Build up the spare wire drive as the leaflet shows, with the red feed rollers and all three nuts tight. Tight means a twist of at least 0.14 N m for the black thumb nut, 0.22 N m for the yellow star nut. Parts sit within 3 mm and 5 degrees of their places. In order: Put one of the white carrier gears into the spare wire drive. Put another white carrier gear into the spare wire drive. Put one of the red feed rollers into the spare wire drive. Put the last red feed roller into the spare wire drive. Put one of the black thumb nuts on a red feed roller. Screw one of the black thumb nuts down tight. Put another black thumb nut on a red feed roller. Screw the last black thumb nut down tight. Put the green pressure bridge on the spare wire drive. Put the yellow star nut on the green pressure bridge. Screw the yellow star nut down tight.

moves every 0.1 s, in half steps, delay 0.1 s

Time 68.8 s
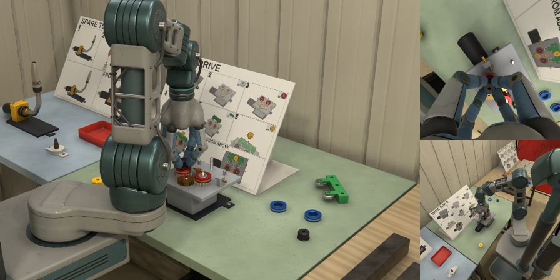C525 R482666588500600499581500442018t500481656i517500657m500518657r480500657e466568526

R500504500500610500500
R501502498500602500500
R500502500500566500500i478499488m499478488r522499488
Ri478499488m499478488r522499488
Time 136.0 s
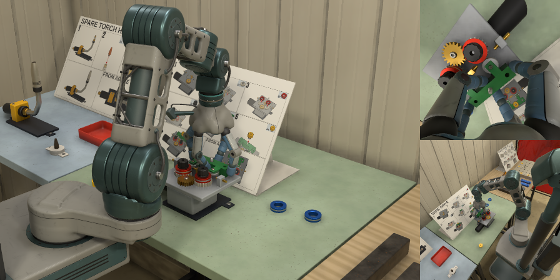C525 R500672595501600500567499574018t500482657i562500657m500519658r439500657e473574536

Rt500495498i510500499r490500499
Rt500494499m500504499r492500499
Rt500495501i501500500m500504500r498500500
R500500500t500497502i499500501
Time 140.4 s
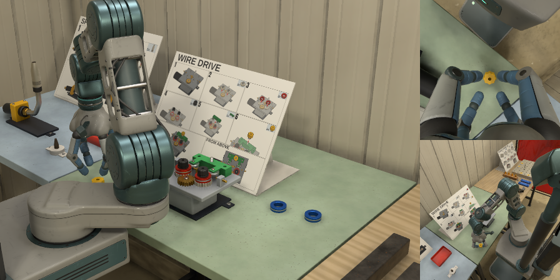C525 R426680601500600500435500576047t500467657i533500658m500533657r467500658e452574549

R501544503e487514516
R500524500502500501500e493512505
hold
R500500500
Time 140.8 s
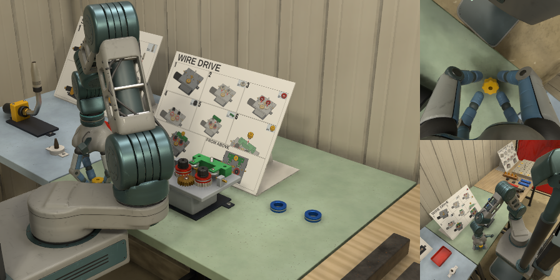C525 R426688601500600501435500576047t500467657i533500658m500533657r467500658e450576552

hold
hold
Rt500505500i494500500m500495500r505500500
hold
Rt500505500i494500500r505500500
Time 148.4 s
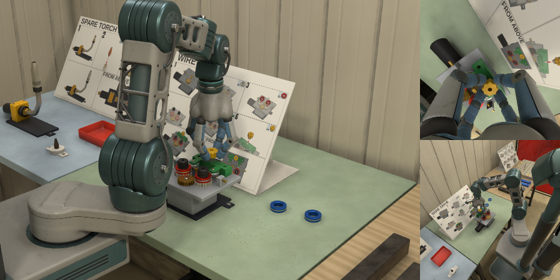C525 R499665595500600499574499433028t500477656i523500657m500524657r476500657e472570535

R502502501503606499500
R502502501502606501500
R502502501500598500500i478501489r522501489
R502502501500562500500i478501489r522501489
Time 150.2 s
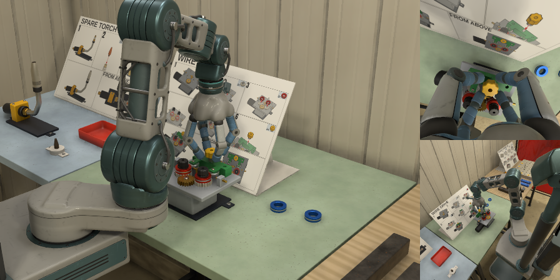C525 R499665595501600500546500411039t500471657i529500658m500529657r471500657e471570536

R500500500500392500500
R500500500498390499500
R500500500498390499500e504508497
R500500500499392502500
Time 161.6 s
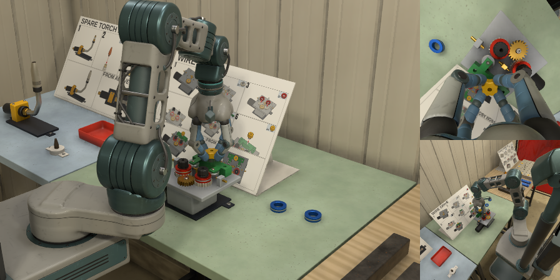C525 R499665595501600500437500578025t500477657i522500657m500522657r477500657e472571535

R499498502500606500500
R501498503500606500500
R502500501500606500500
R502500501501606498500e502506496
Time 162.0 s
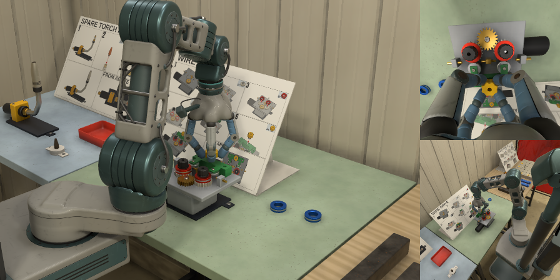C525 R499665595500600499510501600025t500477657i522500657m500522657r477500657e472571535

R502498501501606498500
R502498501503606499500
R502500501502606501500
R502500501502606501500
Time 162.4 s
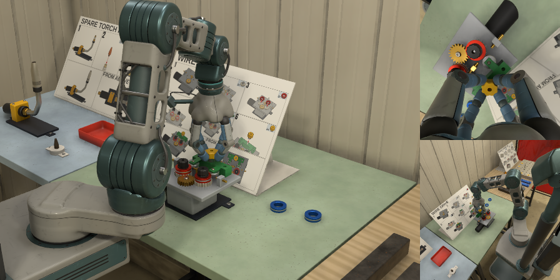C525 R499665595501600499577500564025t500477657i522500657m500522657r477500657e472571535

R502500501500606500500
R500498500501606498500
R500500500501606498500
R500500500500606500500
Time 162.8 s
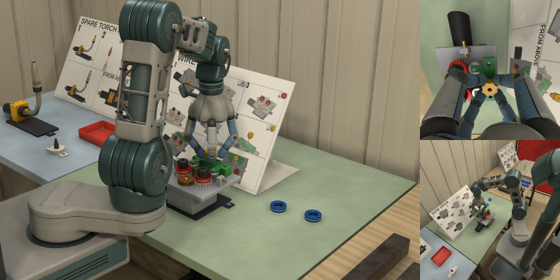C525 R499665595501600500598499482025t500478657i522500657m500522657r477500657e472570535

R500500500500606500500
R500500500500606500500
R500500500501606498500
R500500500501606498500
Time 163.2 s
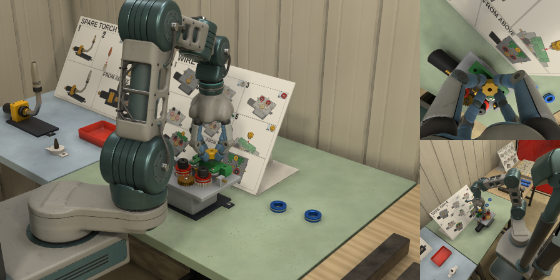C525 R500666595500600500558499418025t500478657i522500657m500522657r477500657e471570536

R500500500500606500500
R500500500500598500500e502502496
R500500500500562500500
R500498500501524498500
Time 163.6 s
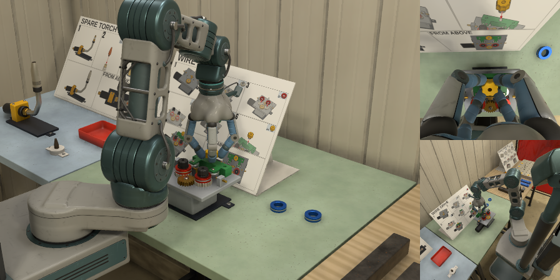C525 R499666595500600499495499400025t500478657i522500657m500522657r477500657e471570536

R500500500500504500500
hold
hold
Rt500507497i488499495m500489495r512499495
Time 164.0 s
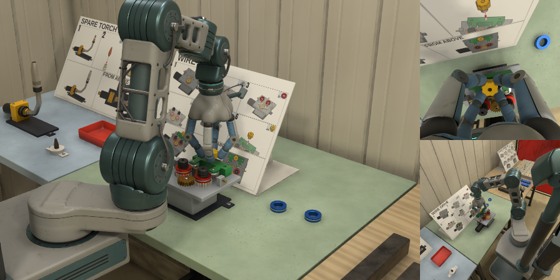C525 R499666595500600500485500401025t500478657i522500657m500522657r477500657e471570536

R500500500500496500500t500501500i501500500m500501500r501500500
R500500500500490500500t500498500i502500500m500502500r498500500
R500500500500478500500t500496500i504500500m500504500r496500500
R500500500500454500500t500493500i508500500m500507500r493500500
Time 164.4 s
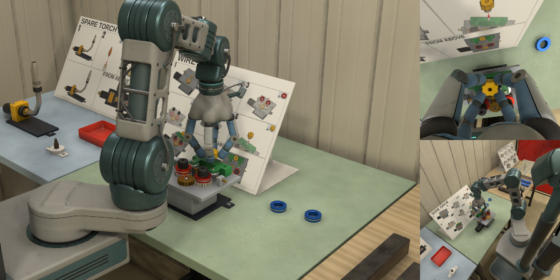C525 R499665595500600500490500400030t500476657i524500658m500525658r475500658e471570536

R500500500500430500500t500493500m500507500r493500500
R500500500500410500500t500496500i505500500m500504500r496500500
R500500500500396500500i501500500
R500500500500390500500
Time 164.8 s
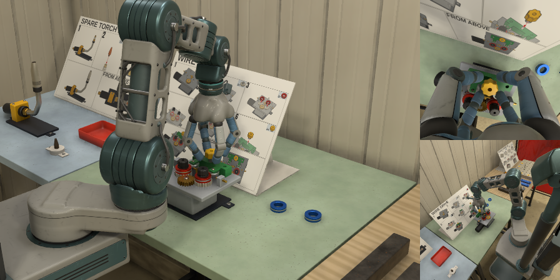C525 R499666595501600500544500410043t500469657i531500658m500531658r469500658e471570535

R500500500498390499500
R500500500498390499500
R500500500499390502500
R500500500499390502500
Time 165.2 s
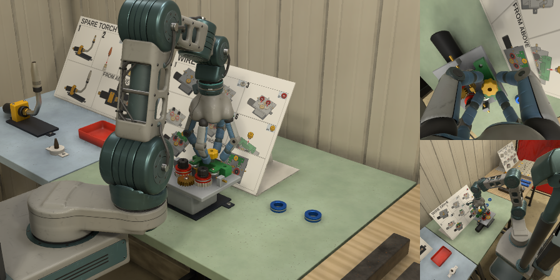C525 R499666595500600500598499479043t500469657i531500658m500531658r469500658e472570535

R500500500500390500500
R500498500500390500500
R500498500500390500500
R500500500500390500500
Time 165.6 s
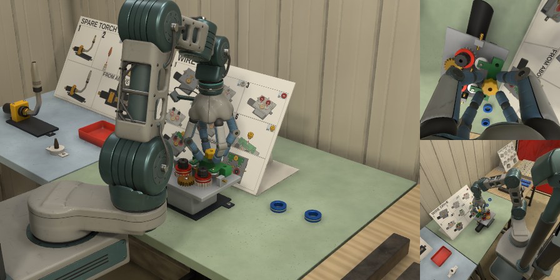C525 R499665595500600500588500548043t500469657i531500658m500531658r469500658e472570535

R500500500498390499500
R500500500498390499500e502508496
R500500500500390500500
R499500497499390502500
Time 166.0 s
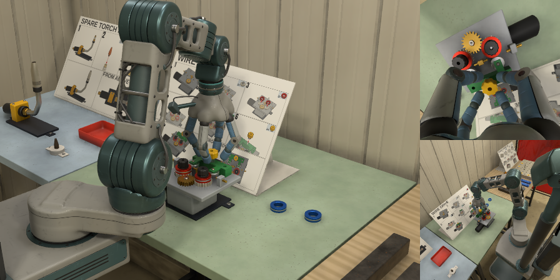C525 R500665595501600500526500597043t500469657i531500658m500531658r469500658e472571535

R499500502498390499500
R501502503498390499500
R500500500500390500500
R500500500500390500500
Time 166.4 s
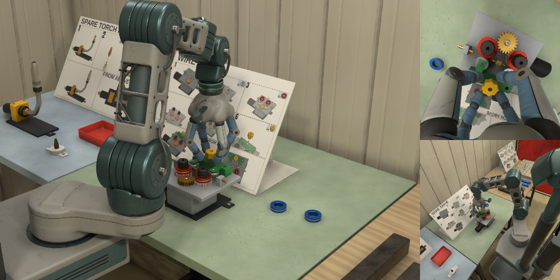C525 R500666595501600500448501585043t500469657i531500658m500531658r469500658e472571535

R500500500500390500500
R498500499498390499500
R500500500498398499500
R500500500500436500500
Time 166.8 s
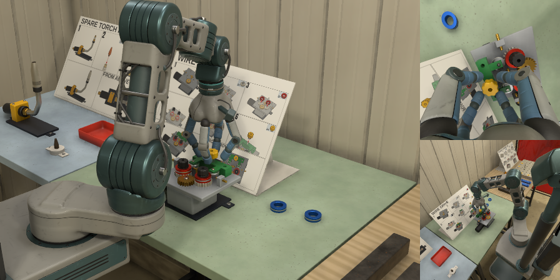C525 R499666595501600500402501521043t500469657i531500658m500531658r469500658e472571535

R500500500500476500500
hold
hold
hold
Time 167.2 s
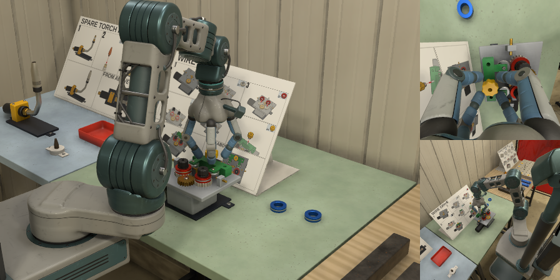C525 R499666595501600500400501502043t500469657i531500658m500531658r469500658e472571535

Rt500505500i494500500m500495500r506500500
hold
Rt500505500i494500500m500495500r506500500
R500500500500504500500t500505500i494500500m500495500r506500500
R500500500500518500500t500505500i494500500m500495500r506500500
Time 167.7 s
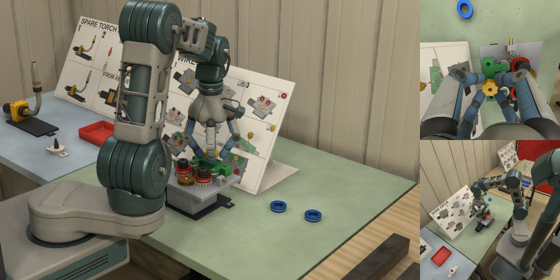C525 R499666595501600500400501502034t500474657i525500658m500526658r474500658e472571535

R500500500500538500500t500505500i499500500m500494500r501500500
R500500500500568500500t500502499i494500497m500495498r506500497
R500500500500592500500t500508496i485500493m500486493r515500493
R500500500500604500500t500513493i477500488m500479488r523500488
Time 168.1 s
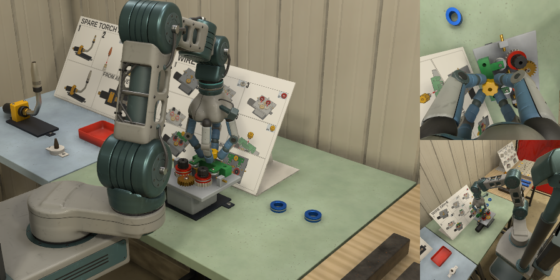C525 R499665595501600500405501530028t500477658i524500658m500524659r476500658e472571535

R500500500500608500500t500514492i476500487m500477487r524500487e500504496
R500498500503608499500t500513493m500478488
R500498500503608499500r523500488
R500498500500608500500
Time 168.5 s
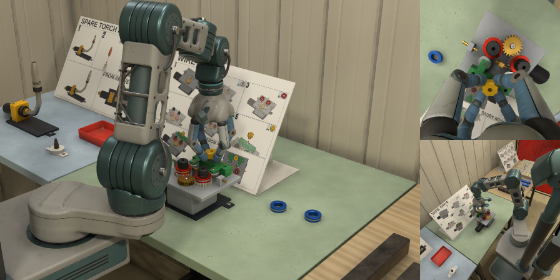C525 R499666595501600500453500588026t500478656i522500657m500523657r478500657e472571535

R500498500500608500500
R500498500500608500500
R499498502500608500500
R499498502500608500500
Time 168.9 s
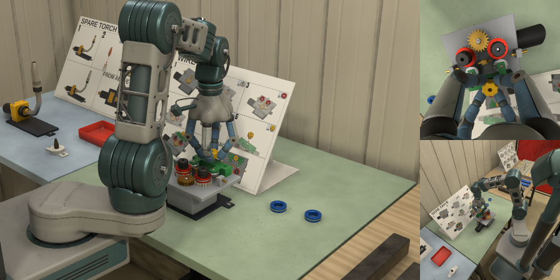C525 R499666595501600500530500595026t500478656i522500657m500522657r478500657e472571535

R500498500502608501500
R500496500503606499500
R500496500501606498500e500502496
R499498502500608500500
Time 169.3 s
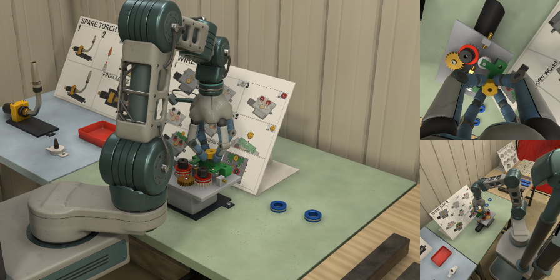C525 R499666595500600500589500546026t500478656i522500657m500522657r478500657e471570535

R500496500502608501500
R500496500500608500500
R500496500500608500500
R500496500501608498500
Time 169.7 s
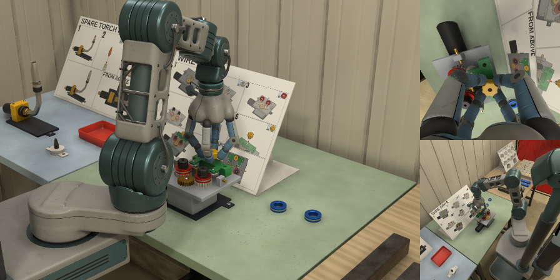C525 R499666595500600499595499469026t500478656i522500657m500523657r478500657e472570535

R500496500501608498500
R500496500501608498500
R500496500502602501500
R500496500502566501500
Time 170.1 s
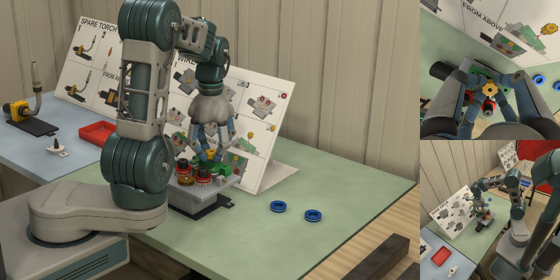C525 R499666595501600499546499411026t500478656i522500657m500523657r478500657e471570536

R500496500500528500500
hold
hold
Rt500509496i482500491m500483491r518500491
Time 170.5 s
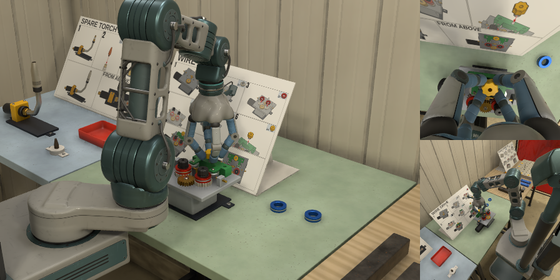C525 R499666595500600500520500402026t500478656i522500657m500523657r477500658e471570536

Rt500503499i494500498m500494498r506500498
Rt500499500i501500500m500501500r499500500
Rt500497500i503500500m500503500r497500500
Rt500495499i505500499m500505499r496500499
Rt500482500i519500499m500517499r482500499
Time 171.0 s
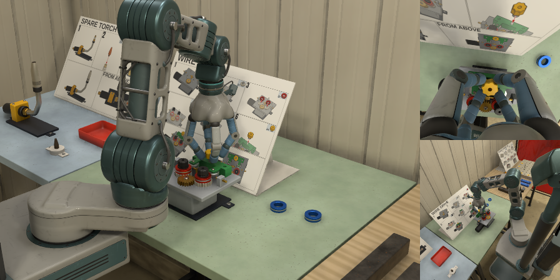C525 R499665595501600500519500402031t500475657i525500658m500526658r474500658e471570536

Rt500478501i523500500m500522500r477500500
Rt500483501i518500500m500518500r482500500
hold
Rm500503500
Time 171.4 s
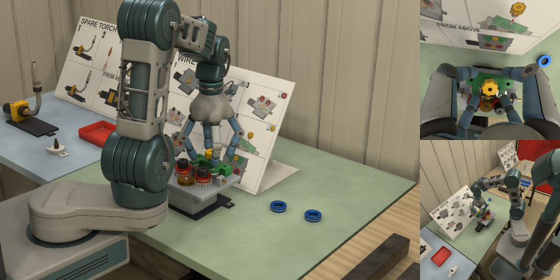C525 R499665595500600500518500402073t500454657i546500658m500546657r454500658e471570536

hold
hold
R500496500
R500482500
R498466499
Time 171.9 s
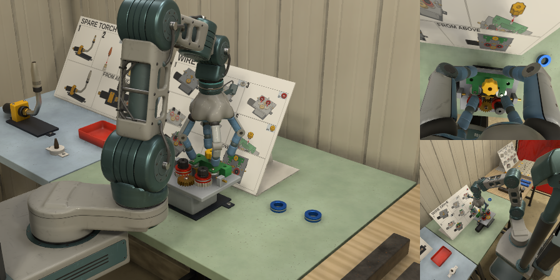C525 R499664595500600500518500402075t500453657i547500657m500547657r452500658e471569535

R494450494
R486438488
R477434479
R470438472
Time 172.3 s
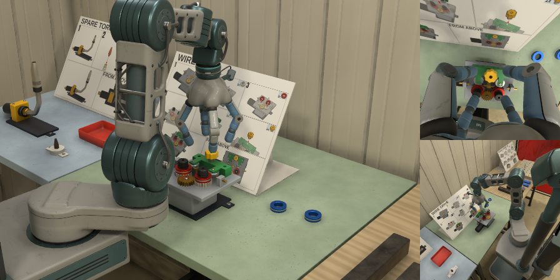C525 R497652592501600500518500402075t500453657i547500657m500547657r452500658e467568529

R470448475
R478460481
R490478490
hold
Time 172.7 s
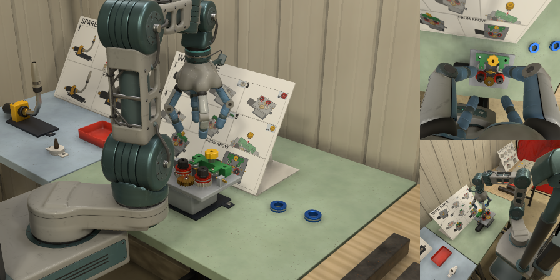C525 R492643588501600500518500402075t500453657i547500657m500547657r452500658e464568523

hold
R499500502
hold
hold
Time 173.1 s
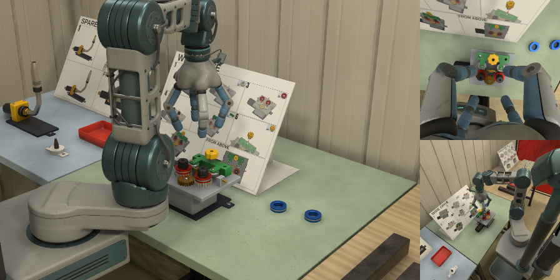C525 R492643588500600500518500402075t500453657i547500657m500547657r452500658e464568522

hold
hold
hold
hold
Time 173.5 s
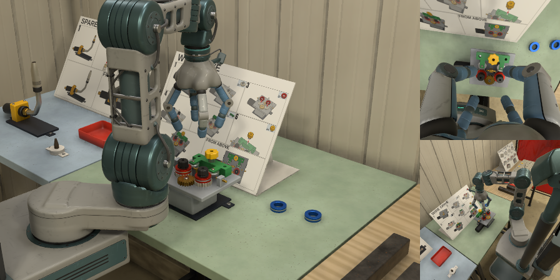C525 R492643588500600500518500402075t500453657i547500657m500547657r452500658e464568522

hold
hold
hold
hold
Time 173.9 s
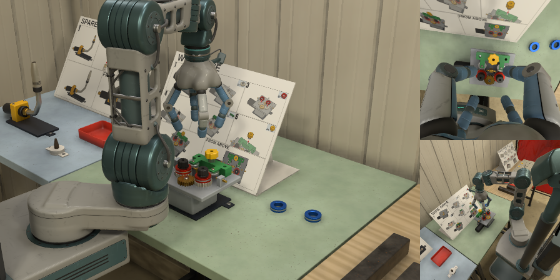C525 R492643588500600500518500402075t500453657i547500657m500547657r452500658e464568522

done
